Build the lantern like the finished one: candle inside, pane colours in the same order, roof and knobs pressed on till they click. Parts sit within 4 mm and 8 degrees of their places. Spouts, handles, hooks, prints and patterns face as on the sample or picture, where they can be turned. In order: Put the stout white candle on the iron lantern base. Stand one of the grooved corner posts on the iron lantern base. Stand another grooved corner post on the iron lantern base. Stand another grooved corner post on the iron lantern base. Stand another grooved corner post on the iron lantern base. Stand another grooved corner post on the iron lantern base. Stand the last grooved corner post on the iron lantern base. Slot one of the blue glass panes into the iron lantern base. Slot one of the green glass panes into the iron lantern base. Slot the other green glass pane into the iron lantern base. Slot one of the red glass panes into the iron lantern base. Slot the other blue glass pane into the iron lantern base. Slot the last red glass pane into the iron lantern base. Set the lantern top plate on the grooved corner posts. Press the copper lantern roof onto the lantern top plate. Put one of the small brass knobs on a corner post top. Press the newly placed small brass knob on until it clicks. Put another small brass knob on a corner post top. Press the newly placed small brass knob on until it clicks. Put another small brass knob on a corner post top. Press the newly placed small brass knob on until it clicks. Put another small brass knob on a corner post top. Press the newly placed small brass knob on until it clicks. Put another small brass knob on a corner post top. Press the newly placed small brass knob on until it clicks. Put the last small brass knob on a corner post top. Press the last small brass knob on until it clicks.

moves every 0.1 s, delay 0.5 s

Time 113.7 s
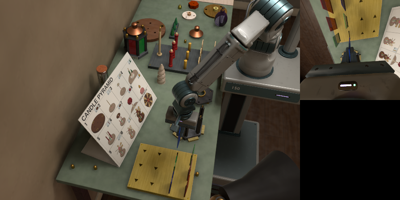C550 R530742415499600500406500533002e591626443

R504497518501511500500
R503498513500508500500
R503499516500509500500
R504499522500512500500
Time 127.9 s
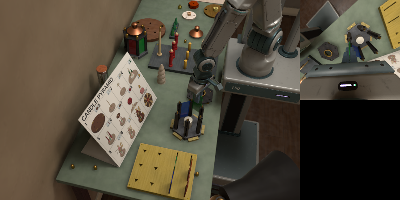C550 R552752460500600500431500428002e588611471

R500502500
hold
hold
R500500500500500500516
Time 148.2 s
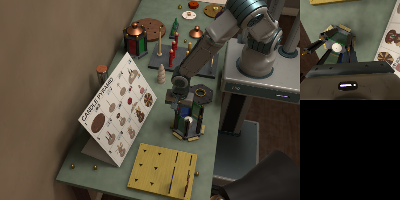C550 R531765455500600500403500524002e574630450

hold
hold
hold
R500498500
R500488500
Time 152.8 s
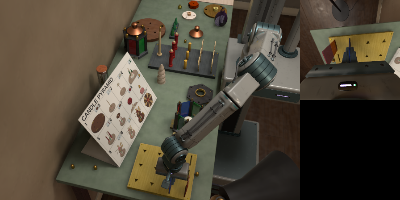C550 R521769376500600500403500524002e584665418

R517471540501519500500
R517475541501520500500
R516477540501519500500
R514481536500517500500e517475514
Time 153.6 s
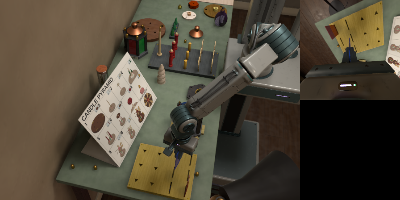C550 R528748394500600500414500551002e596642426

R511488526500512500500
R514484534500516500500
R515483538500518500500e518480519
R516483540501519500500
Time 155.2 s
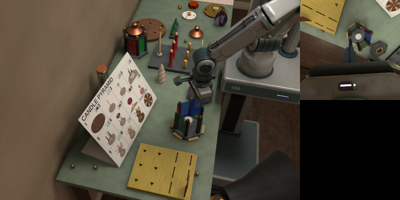C550 R547732440500600500473500596002e614617449

R500505501
R500510501
R500512501
R501511500
R501510501
R500509500
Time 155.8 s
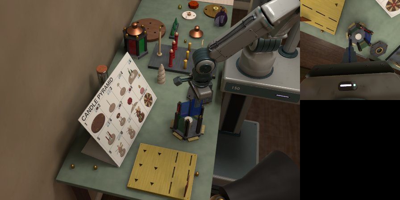C550 R547732440500600500472500596002e613617449

R500507500
R500505500
R500505500
R500504500
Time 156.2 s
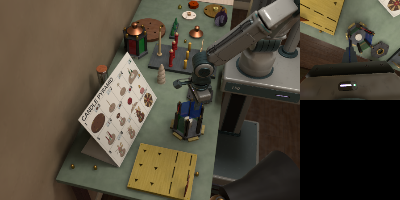C550 R547737440500600500473500596002e611618447

hold
hold
R500500500
hold
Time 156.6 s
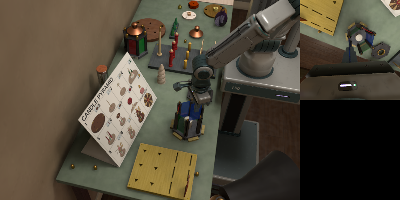C550 R547739440500600500472500596002e610620445

R500502500
R500512500e497507491
R500524500
R500534500
R500539501
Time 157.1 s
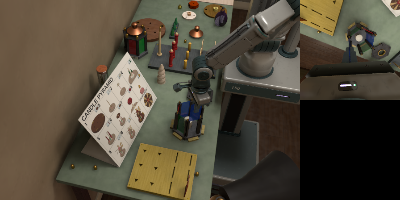C550 R547741440500600500472500596002e609620445

R500539501
R500535500
R500525500
R500516500
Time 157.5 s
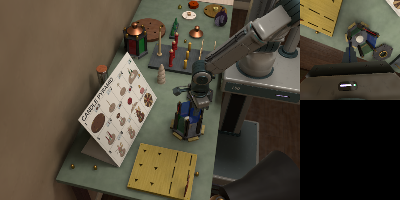C550 R547747440500600500472500596002e607623442

R500507500500500501500
hold
hold
hold
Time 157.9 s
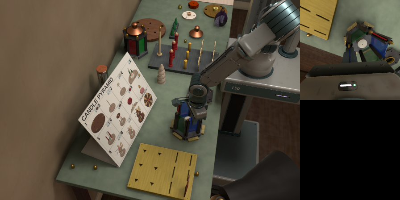C550 R547763440501600500472500596002e597631436

R500500501500500500516
hold
hold
hold
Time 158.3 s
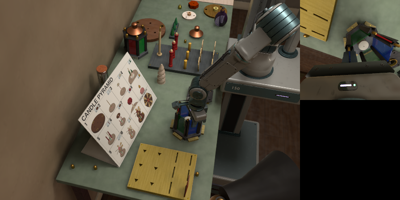C550 R547766440500600500472500596002e595633434

R500497500
R500486499
R500472499e520487507
R500462498500499500500
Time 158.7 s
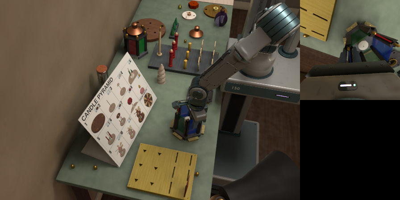C550 R547766440500600500472500596018e594633434

R499461494500497500500
R497470481500492500500
R494482468501486499507
R493492458501482499500
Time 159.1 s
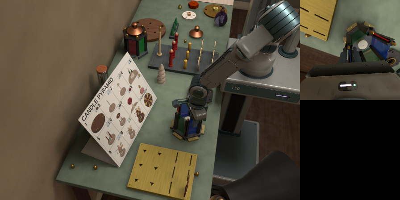C550 R547762440500600500472500596018e596632435

R493497456500480500500
R493500457499480500500e500513486
R493502458499481500500
R494503463500484500500
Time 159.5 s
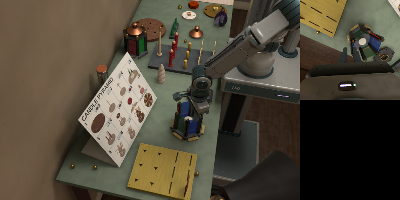C550 R546748435500600500465500594018e605625440

R495503471500487500500
R497502480500491500500
R497502483499493500500
R496503477499490500500
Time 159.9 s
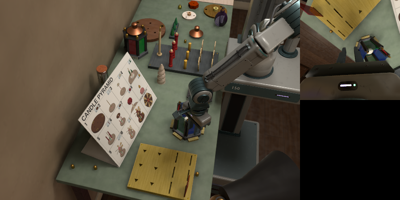C550 R543747417500600500440500580025e607629435

R494504468500485500500
R493506460500482500500
R493507457500481500500e492522485
R493508456500480500500e491525484
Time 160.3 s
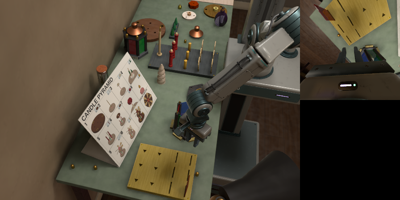C550 R541748406500600501428500569025e605634431

R494511457500480500500e489528484
R494517463499483500500
R495523472499487500500
R497530484499493500500
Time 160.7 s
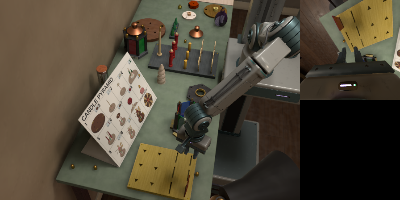C550 R539750392500600500414500552025e602639427

R499535494
R500530499
R499519501
R500509501
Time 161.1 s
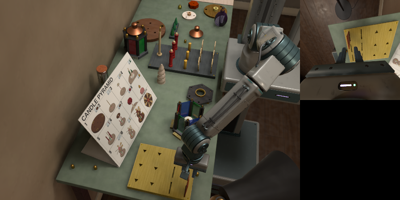C550 R536755376500600501404500528025e598650420

hold
hold
hold
hold
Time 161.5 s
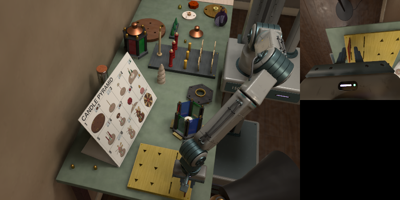C550 R535768373500600500403500524025e594660417

hold
hold
hold
R499499499500500500475
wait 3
R500498501
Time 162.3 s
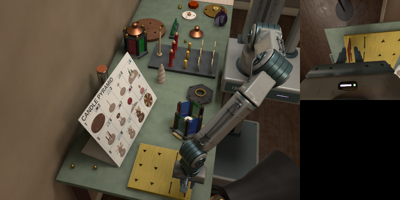C550 R535769373500600500403500524025e593661417

R500487501
R500472502
R503458508e512472510
R505451517e516464515
R508451527
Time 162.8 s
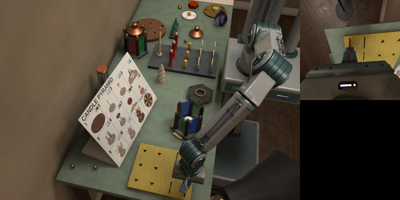C550 R535769373500600500403500524002e593661417

R509455534
R510459539
R511462540
R511466538
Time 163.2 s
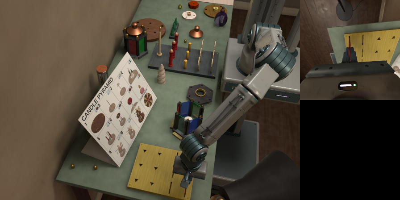C550 R536759374500600500403500524002e595654419

R509471533
R506480523
R503488514
R502495506
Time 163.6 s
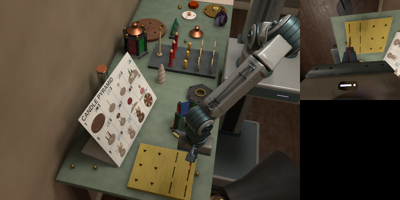C550 R539740387500600499403500524002e602636429

hold
hold
hold
B496500500
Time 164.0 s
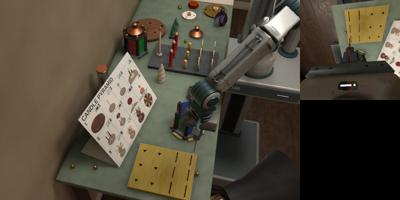C550 R543729400500600499403500524002e607624441

B486500500
B471500500
B456500500
B445500500
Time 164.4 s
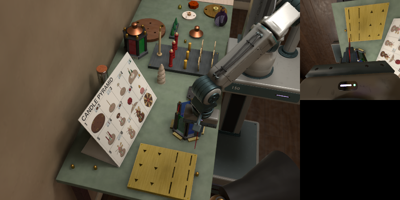C550 R544727402500600500403500524002e607623442

R500499502 B440500500
B440500500
B444500499
B453500499
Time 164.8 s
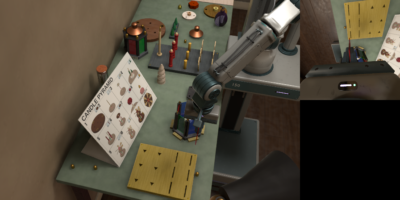C550 R545727409500600500403500524002e609623447

B466500499
B483500500
hold
hold
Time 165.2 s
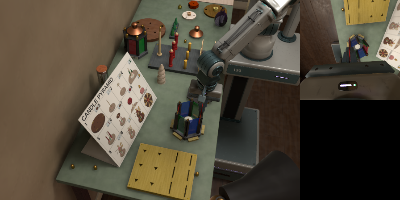C550 R551727433500600500403500524002e614623470

hold
hold
hold
hold
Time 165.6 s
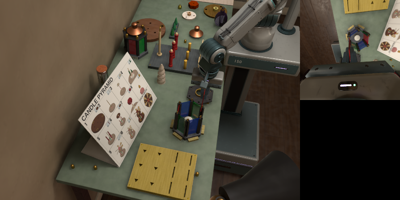C550 R554726446500600500403500524002e618623485

R502506507
R505511513
R504513512
R502510507
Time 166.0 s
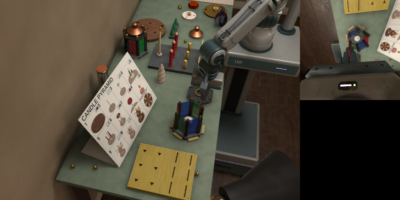C550 R554727445500600500403500524002e618623484

R501506503
hold
R500500500
hold
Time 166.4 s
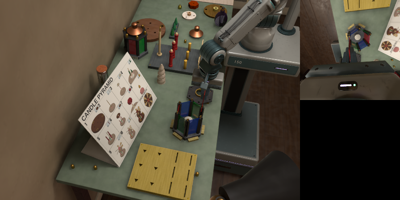C550 R555730448500600500403500524002e618622485

hold
R500500500
hold
hold
R501505500
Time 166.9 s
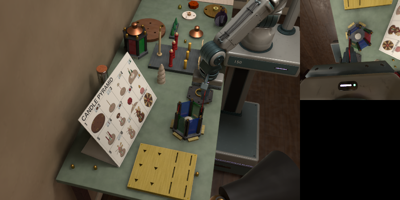C550 R556732449500600500403500524002e617622485

R501510499
R501512499
R500511500
R500510501
R500508500
R500507499
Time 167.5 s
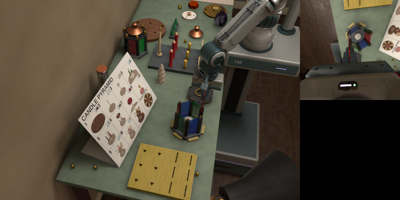C550 R556733449500600500403500524002e617623485

R500506500
R500505500
R500504500
hold
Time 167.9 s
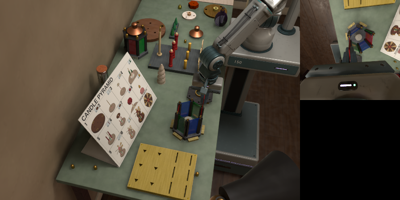C550 R556737449500600500403500524002e616624483

hold
hold
R500511501
R500524500
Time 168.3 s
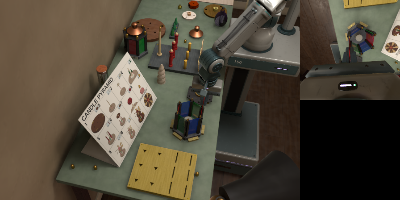C550 R556740449500600500403500524002e615626482

R499536500
R500540500e489521482
R500539501
R500535500
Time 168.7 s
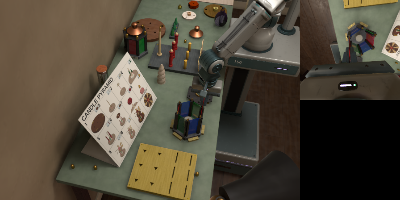C550 R556741449500600500403500524002e615626481

R499525501
R500516501
R501507500
hold
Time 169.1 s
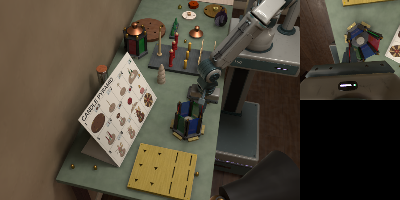C550 R556754449500600500403500524002e611632476

hold
hold
R500499500500500500516
hold
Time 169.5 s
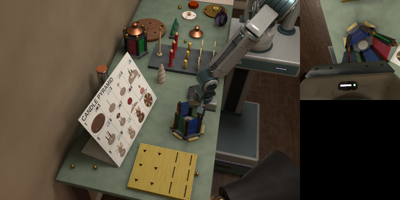C550 R556765449500600500403500524002e607638472

hold
hold
R499493500
R500481500
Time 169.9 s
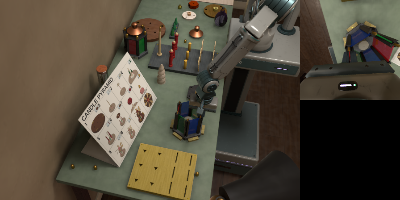C550 R556766449500600500403500524003e606639471

R500467501
R501458502
R501461509500503500500e516478517
R503473522500507500500
R505488535500511500540
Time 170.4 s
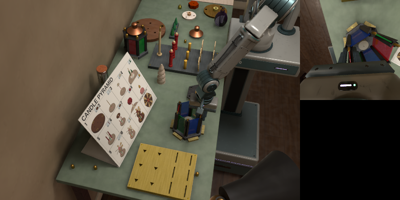C550 R556765449500600500403500524018e607638472

R506502546500513500540
R506510546501513500540
R505512538501511500500
R504510527500508500500
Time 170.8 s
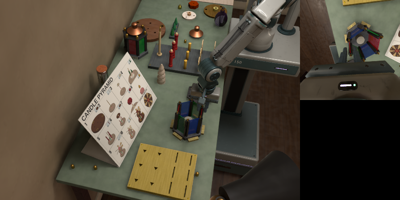C550 R556750450500600500403500526018e612629478

R503508520500506500500
R503510522500507500500e494501501
R504515530500509500500
R505521539500511500500
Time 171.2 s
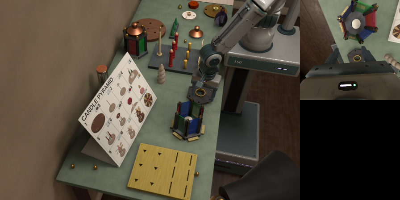C550 R558748465500600499408500539072e613623485

R505526544500513500500
R505529542501512500500
R505531533501510500500
R504527522500506500500
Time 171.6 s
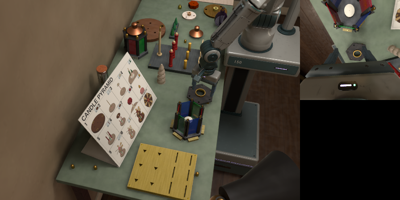C550 R560753477500600500414500551075e610622487

R502520511500503500500
R501511505
R500505500e494504500
Re500501498
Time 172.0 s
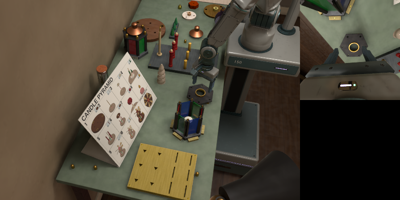C550 R562763494500600500424500565075e598624491

hold
hold
hold
hold
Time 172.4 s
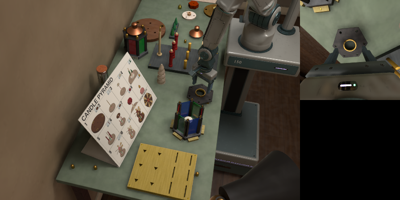C550 R563771500500600500428499570075e584628496

hold
R500512500
R501522501
R501523503500500499500
R500515501e464514531
R500508498499500500500e483509514
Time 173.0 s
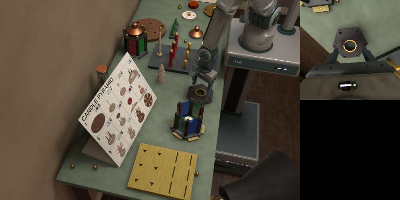C550 R563772500499600500428499569075e584628496

Re494503504
hold
hold
hold
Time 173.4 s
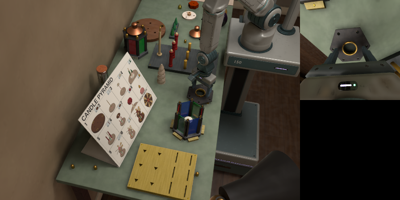C550 R563780501500600501428500569075e570633505

R500500500500500500460
R500500500500500500460
R500500500500500500460
R500500500500500500490
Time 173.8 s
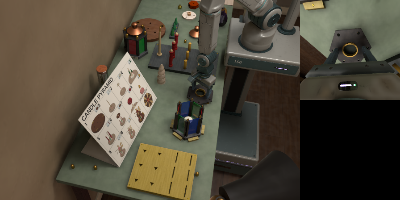C550 R563781500500600500428500569075e566635509

R500500500500500500490
R500500500500500500490
hold
hold
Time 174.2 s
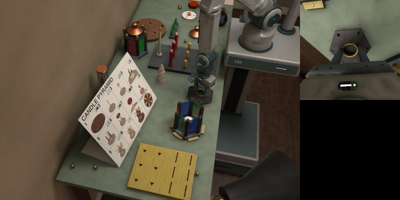C550 R563781500500600500428500569049e566635509

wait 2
R500488500
R499474500
R498461495e569472460
R499455492e567472475
R496452489
R492452482
R489457473
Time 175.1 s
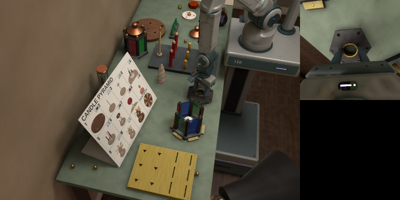C550 R563780500500600500428500570049e568633507

R486463466
R485472464
R485480464
R488489471
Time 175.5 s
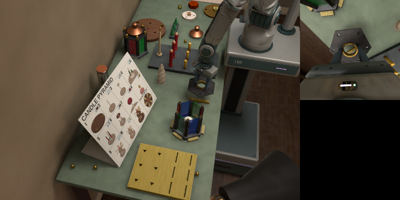C550 R562762497500600499428500569049e595622495

R492494480
R492496481
R490495475
R486496464e501515481
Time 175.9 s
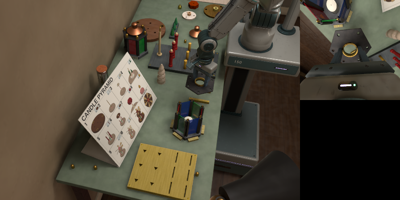C550 R558747486500600500428500569049e610618493

R483498456
R483503457
R485510464
R491514477
